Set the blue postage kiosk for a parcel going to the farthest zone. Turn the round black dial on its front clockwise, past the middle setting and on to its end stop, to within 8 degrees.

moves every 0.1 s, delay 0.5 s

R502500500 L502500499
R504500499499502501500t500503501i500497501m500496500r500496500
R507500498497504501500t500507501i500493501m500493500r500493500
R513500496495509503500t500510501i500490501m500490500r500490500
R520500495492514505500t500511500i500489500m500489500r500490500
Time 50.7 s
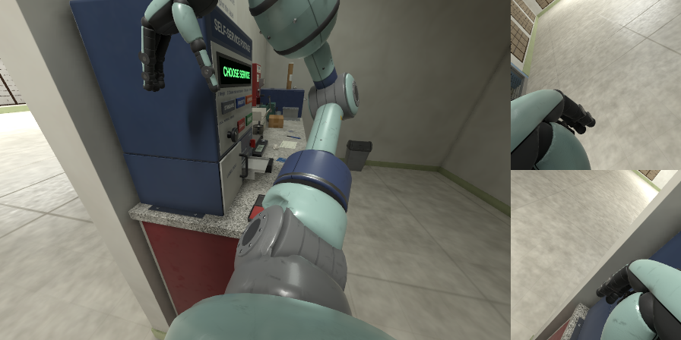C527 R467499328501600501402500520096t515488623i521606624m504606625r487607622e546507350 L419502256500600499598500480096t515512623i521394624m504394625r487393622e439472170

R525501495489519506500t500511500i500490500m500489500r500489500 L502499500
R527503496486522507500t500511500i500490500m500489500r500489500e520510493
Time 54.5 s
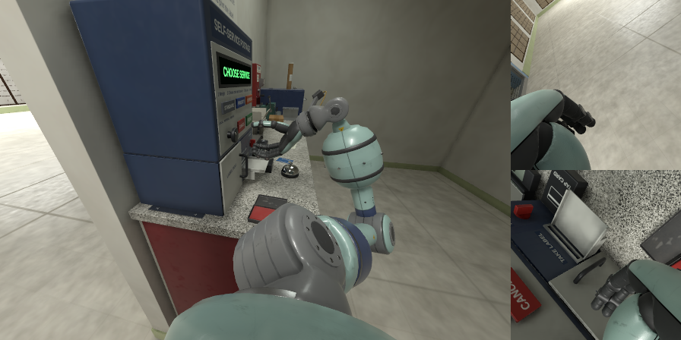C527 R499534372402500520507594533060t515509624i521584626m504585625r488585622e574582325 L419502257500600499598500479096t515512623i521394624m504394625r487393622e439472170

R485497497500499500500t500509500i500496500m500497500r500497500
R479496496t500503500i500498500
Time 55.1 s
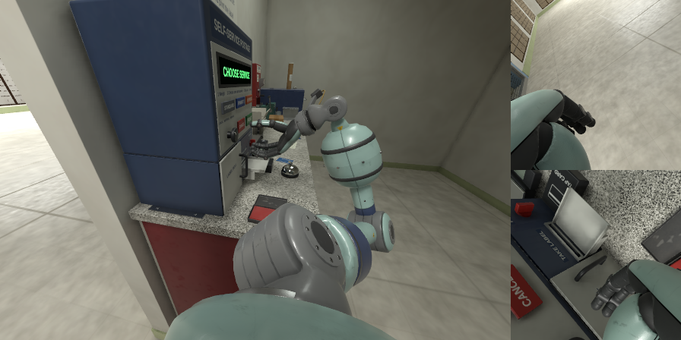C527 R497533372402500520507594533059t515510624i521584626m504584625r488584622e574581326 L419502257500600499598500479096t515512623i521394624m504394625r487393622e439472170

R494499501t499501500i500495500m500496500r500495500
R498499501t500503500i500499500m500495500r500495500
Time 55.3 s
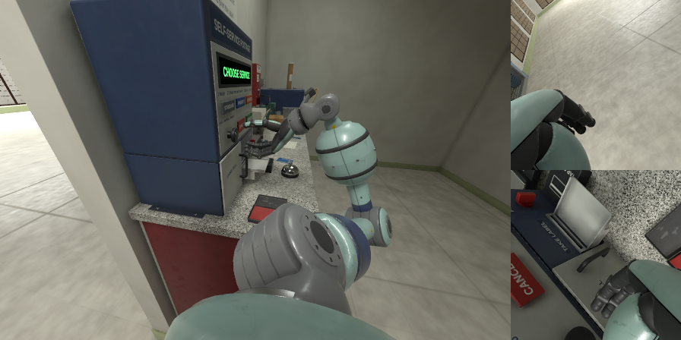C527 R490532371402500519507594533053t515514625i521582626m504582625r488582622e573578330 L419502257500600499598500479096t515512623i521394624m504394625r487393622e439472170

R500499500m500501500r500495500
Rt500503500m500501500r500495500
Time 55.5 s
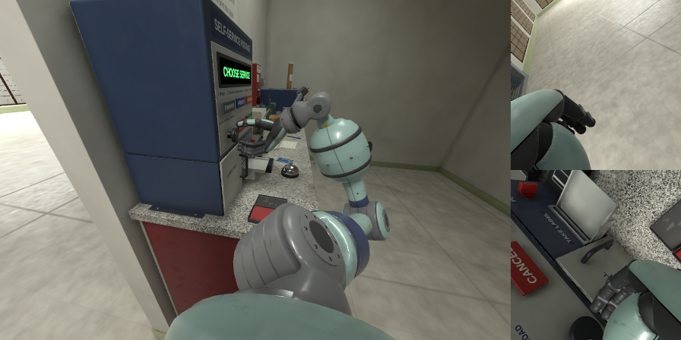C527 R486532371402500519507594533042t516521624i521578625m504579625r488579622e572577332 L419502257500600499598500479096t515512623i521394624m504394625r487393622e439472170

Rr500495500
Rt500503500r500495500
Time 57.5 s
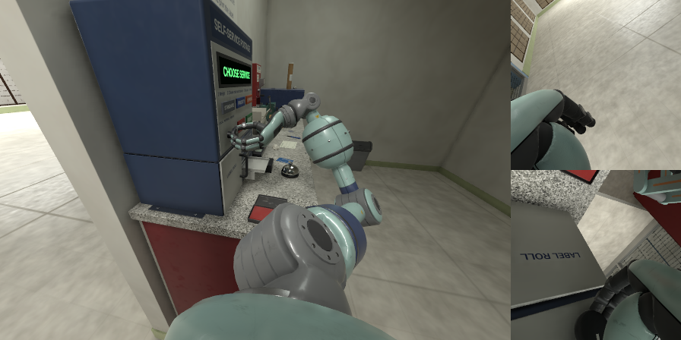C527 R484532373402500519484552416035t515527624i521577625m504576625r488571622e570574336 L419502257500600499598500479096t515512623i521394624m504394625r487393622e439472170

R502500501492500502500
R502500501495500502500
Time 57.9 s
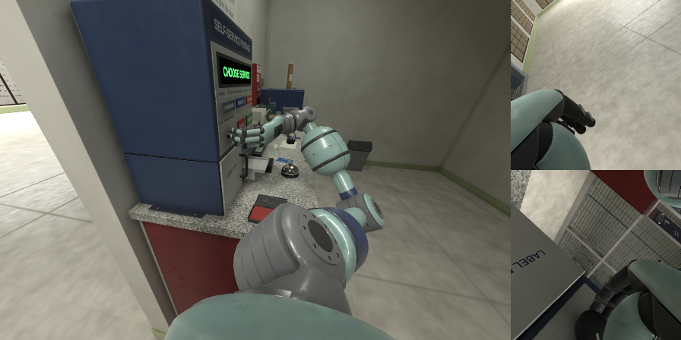C527 R484533373402500519482519404034t515527624i521577625m504577625r488571622e571576335 L419502257500600499598500479096t515512623i521394624m504394625r487393622e439472170

R501499501500501500500
hold
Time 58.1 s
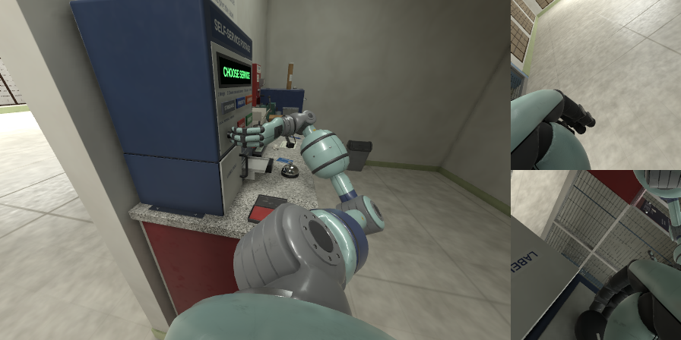C527 R484533373402500519481510402034t513528624i521577625m504577625r488571622e570578334 L419502257500600499598500479096t515512623i521394624m504394625r487393622e439472170

Rt508524492
R502499501t506518495i499486498m500492498
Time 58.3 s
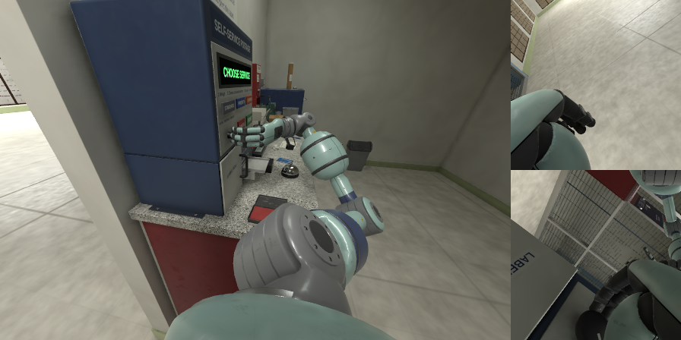C527 R484533373402500519481507402034t512528623i521577625m504577625r488571622e570578333 L419502257500600499598500479096t515512623i521394624m504394625r487393622e439472170

Rt502506499i500495500m500497500
Rt499500500i500501500m500501500
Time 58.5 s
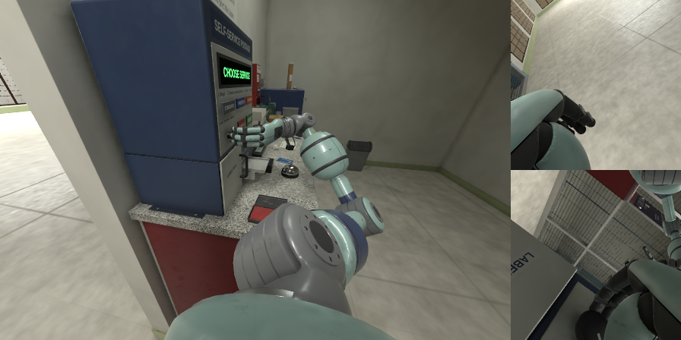C527 R484533373402500519481507402034t512528624i522577625m504577625r488571622e570578333 L419502257500600499598500479096t515512623i521394624m504394625r487393622e439472170

R503499500t500499500r500501500
R504499500i499500500m500501500r500502500
R507499499t500499500i499500500
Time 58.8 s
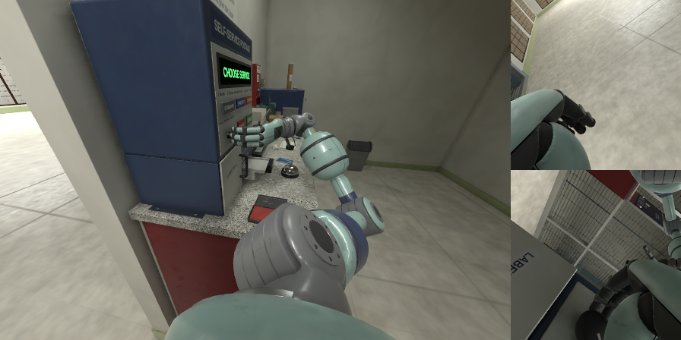C527 R484533373402500519481507402035t513527624i522578626m504577625r488571622e571578333 L419502257500600499598500479096t515512623i521394624m504394625r487393622e439472170

R511499498t500497500i500502500m500503500r500504500
R518500496t501491501i500506500m500506500r500508500
R525500495t502485501i500509500m500509500r500511500
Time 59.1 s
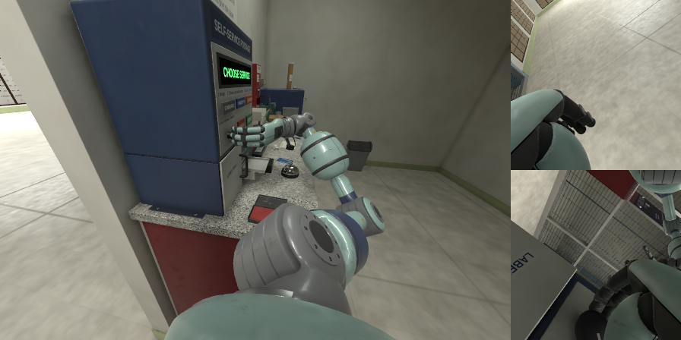C527 R484533373402500519481507402037t512526624i522579626m504579626r488571622e571578333 L419502257500600499598500479096t515512623i521394624m504394625r487393622e439472170

R532499494t502483501i500511500m500510500r500512500e504501495
R536499493t502484500i500511500m500511500r500512500e504502494
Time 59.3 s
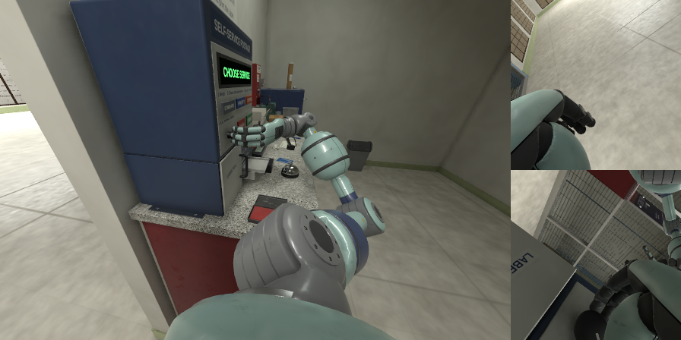C527 R486533373402500519481507402038t512526624i521579626m504579626r488573622e571578333 L419502257500600499598500479096t515512623i521394624m504394625r487393622e439472170

R534499493t501486500i500511500m500511500r500511500
R529499494t501487499i499508500m500511499r500511500
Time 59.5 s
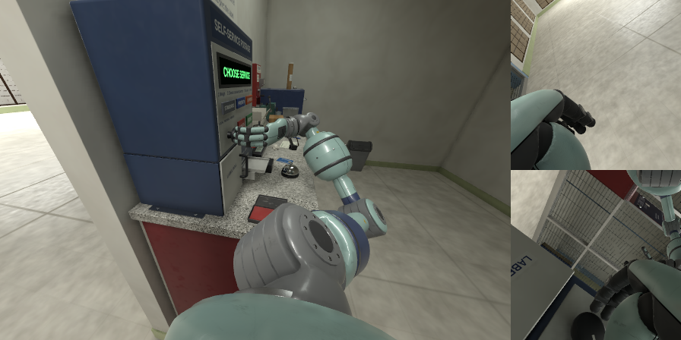C527 R489533372402500519481507402043t512523624i522582626m504581626r488576622e572578331 L419502257500600499598500479096t515512623i521394624m504394625r487393622e439472170

R522499496t500488499i499510498m500511499r500511500
R514500498t500489499m500508500r500511500
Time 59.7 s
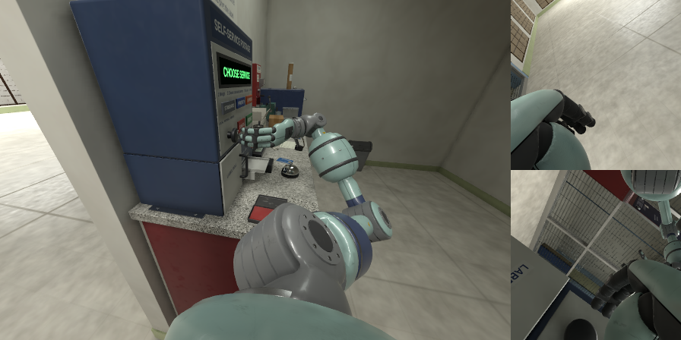C527 R495533371402500520480507402060t514513625i521588626m504588626r488584622e574579328 L419502257500600499598500479096t515512623i521394624m504394625r487393622e439472170

R507500499t500492499i500505499m500505500r500508500
Rr500505499
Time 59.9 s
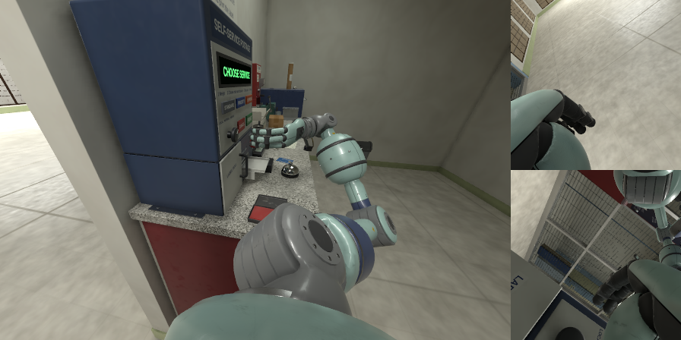C527 R503533369402500520480507402076t515504625i522596626m504595626r488591622e576580326 L419502257500600499598500479096t515512623i521394624m504394625r487393622e439472170

hold
Rt500499500
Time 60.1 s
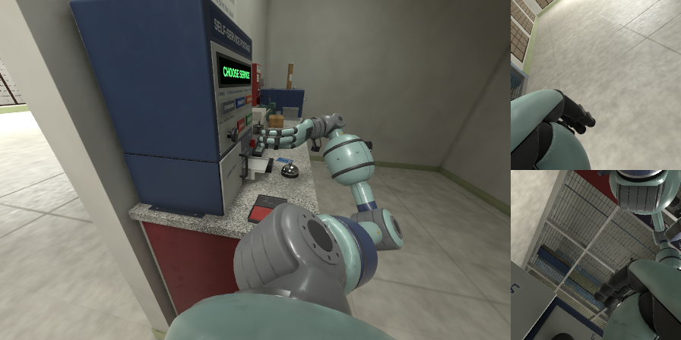C527 R507533368402500520480507402087t515498625i521600626m504600625r488596622e576579325 L419502257500600499598500479096t515512623i521394624m504394625r487393622e439472170

hold
hold
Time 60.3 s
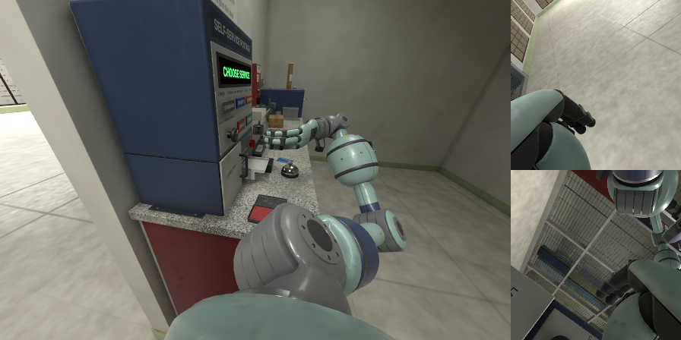C527 R509533368402500520480507402096t515489623i521606624m504606625r488605622e577579323 L419502257500600499598500479096t515512623i521394624m504394625r487393622e439472170

hold
hold
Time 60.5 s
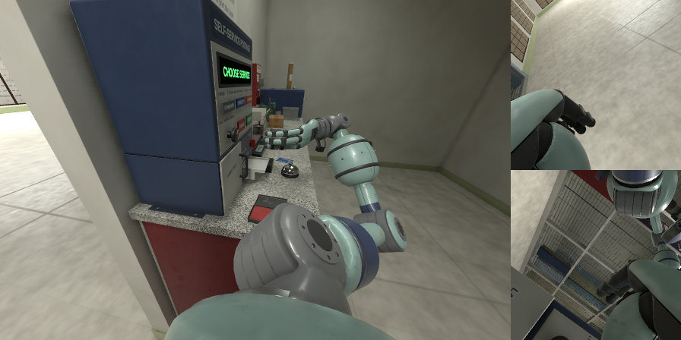C527 R509533368402500520481507402096t515488623i521606624m504606625r487606621e577579323 L419502257500600499598500479096t515512623i521394624m504394625r487393622e439472170

hold
hold
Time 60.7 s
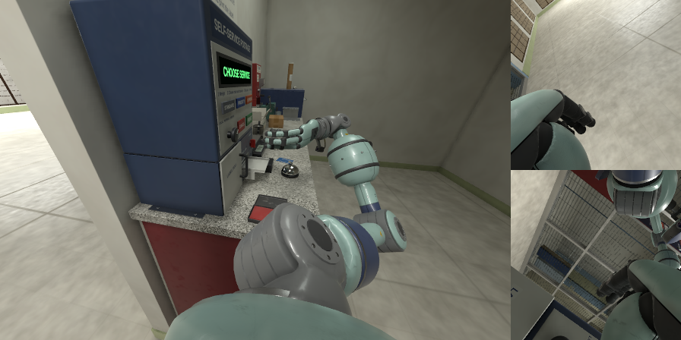C527 R509533368402500520481507402096t515488623i521606624m504606625r487607621e577579323 L419502257500600499598500479096t515512623i521394624m504394625r487393622e439472170

hold
hold
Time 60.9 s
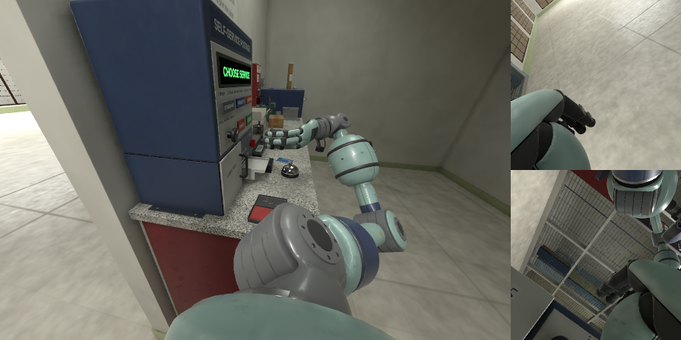C527 R509533368402500520481507402096t515488623i521606624m504606625r487607621e577579323 L419502257500600499598500479096t515512623i521394624m504394625r487393622e439472170

hold
hold
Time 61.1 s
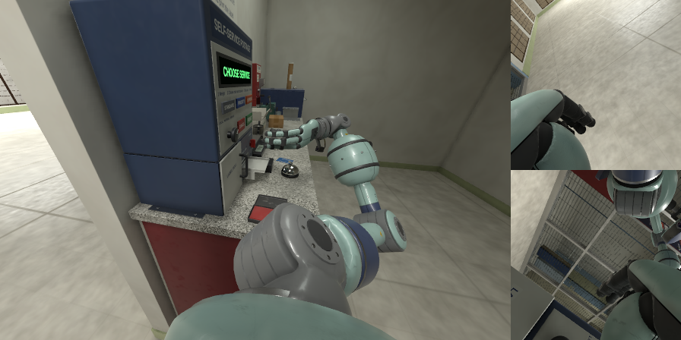C527 R509533368402500520481507402096t515488623i521606624m504606625r487607621e577579323 L419502257500600499598500479096t515512623i521394624m504394625r487393622e439472170

done
